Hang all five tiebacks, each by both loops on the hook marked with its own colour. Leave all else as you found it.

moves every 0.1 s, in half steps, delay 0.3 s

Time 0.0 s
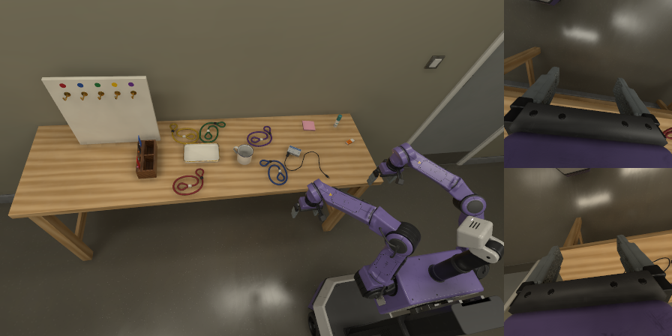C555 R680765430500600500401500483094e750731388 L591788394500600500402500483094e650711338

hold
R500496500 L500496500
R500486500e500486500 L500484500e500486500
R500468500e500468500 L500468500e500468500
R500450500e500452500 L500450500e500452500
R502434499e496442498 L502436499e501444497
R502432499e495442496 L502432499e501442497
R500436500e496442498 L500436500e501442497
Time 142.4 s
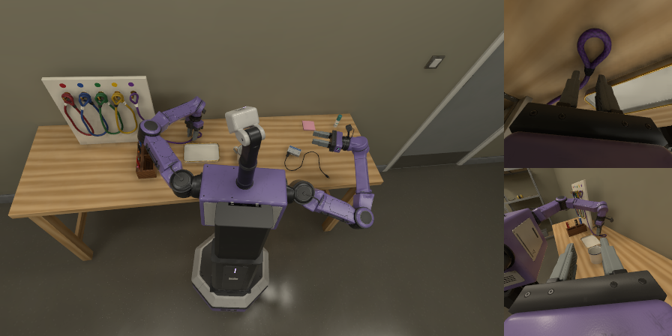C555 R598742473402506521521500598042e647767382 L446815519484597480580500440030e412741461

L500502500500500500470
hold
L500500500
hold
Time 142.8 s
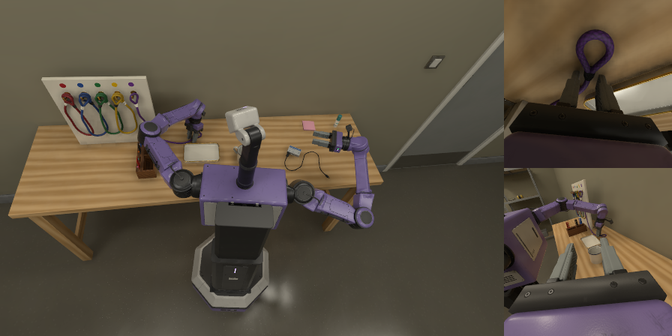C555 R598742473402506521521500598042e647767382 L446817518484597480580500440024e412743461

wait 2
L498482501503498501500
L498460501506498501500
L496420501513494501500
L493386497518492502500
L487358492524488501500
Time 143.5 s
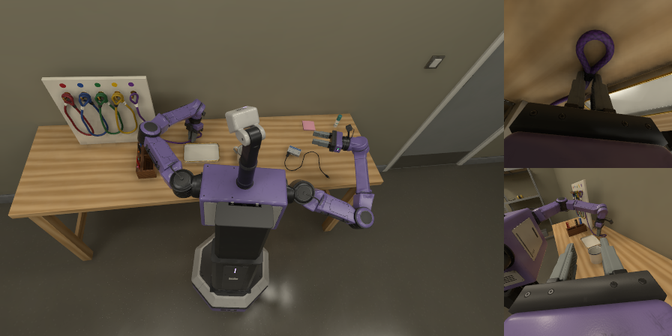C555 R598742473402506521521500598042e647767382 L446817518484597480580500440015e411743461

L481344486528486503500
L474340479533484502500
L467340472537480502500
L457346461540478500500
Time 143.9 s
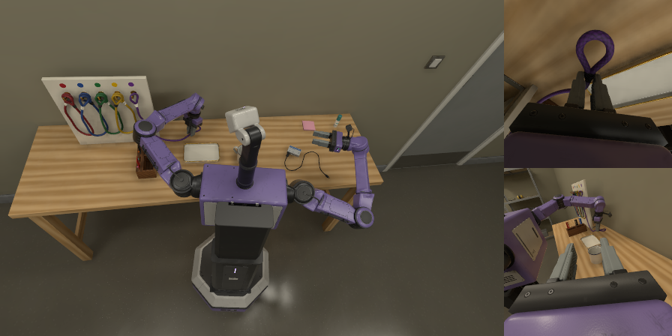C555 R598742473402506521521500598042e647767382 L445802518484598488582506443015e407736456

L447352453542478498500
L436362444545476496500
L427370433550476496500
L417382425552474495500
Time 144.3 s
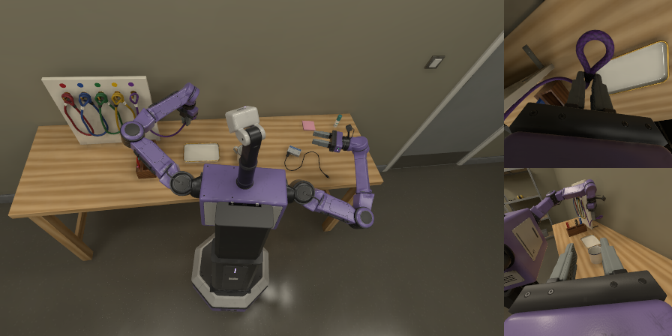C555 R598742473402506521521500598042e647767382 L440774514484598509588518456015e397728440

L409394417555474492500
L403408411555474490500
L398418407558474486500
L390426410561474484500
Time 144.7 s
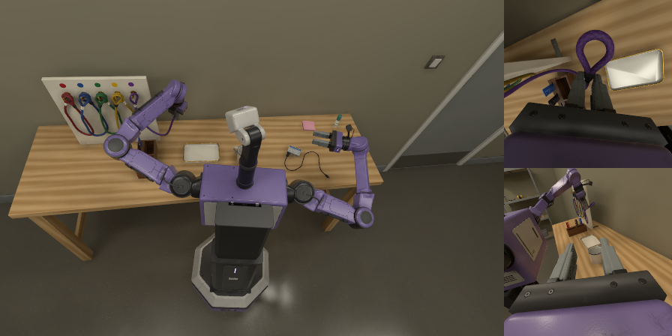C555 R598742473402506521521500598042e647767382 L430756505485594530592524471015e389731426

L383434417563474480500
L376450440568474476500e520648410
L376468469569476474500e532640419
L392492507563480475500e537614432
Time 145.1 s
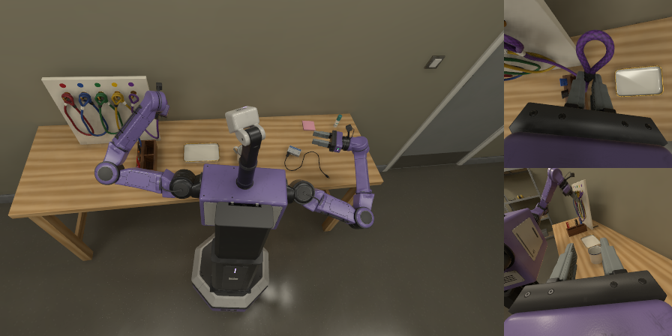C555 R598742473402506521521500598042e647767382 L412740490486579559597522494015e383755404

L416510536552484480500e534590453
L446518545536490486500
L472518540522494490500
L489512527
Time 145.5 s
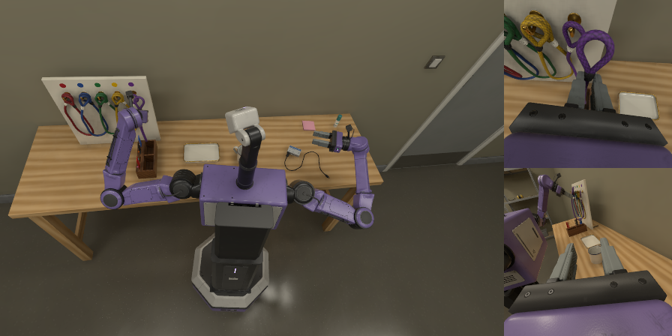C555 R598742473402506521521500598042e647767382 L394735485487556582599507511015e388774393

hold
hold
hold
hold
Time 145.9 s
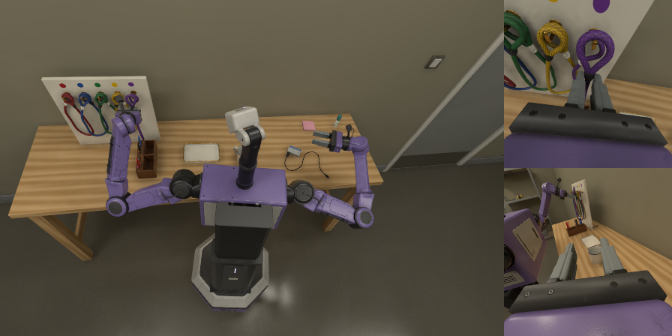C555 R598742473402506521521500598042e647767382 L389738491486546588599500515015e390778391

hold
hold
hold
hold
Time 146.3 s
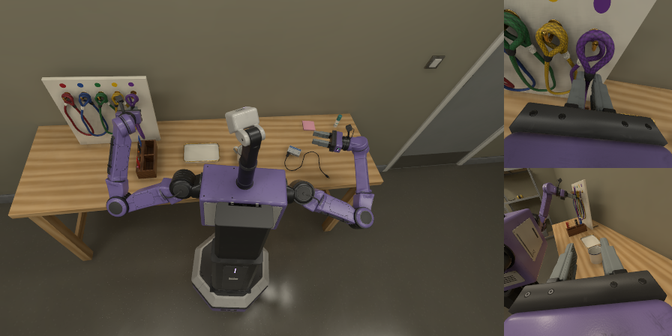C555 R598742473402506521521500598042e647767382 L389738492486546588599500515015e390779392

hold
hold
L498500501
L500502507
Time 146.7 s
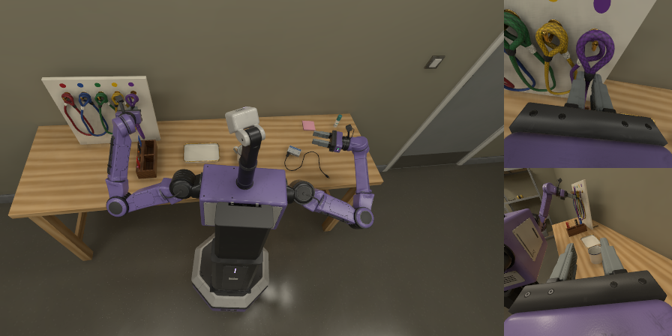C555 R598742473402506521521500598042e647767382 L389738492486546588599500515015e390779392

L498506516
L499510527e496488501
L495514537e493480497
L496518541e493478497
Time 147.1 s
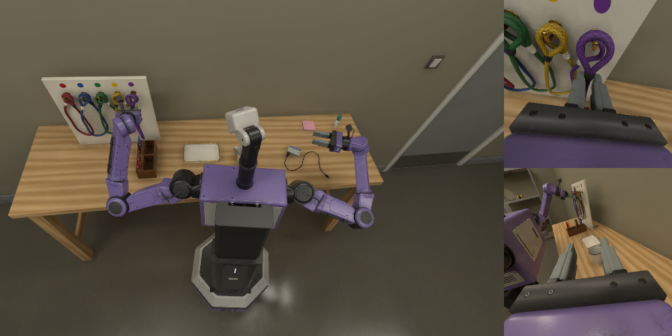C555 R598742473402506521521500598042e647767382 L389738492486546588599500515015e390778392

L494522542
L494524538
L495528532
L498528518
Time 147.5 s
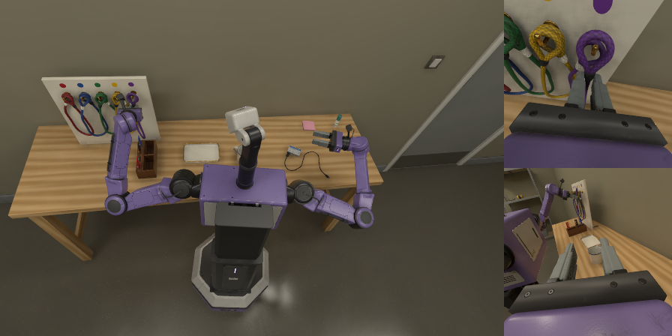C555 R598742473402506521521500598042e647767382 L388740497487546588599500515015e389776392

L499524506
L500518500
hold
hold
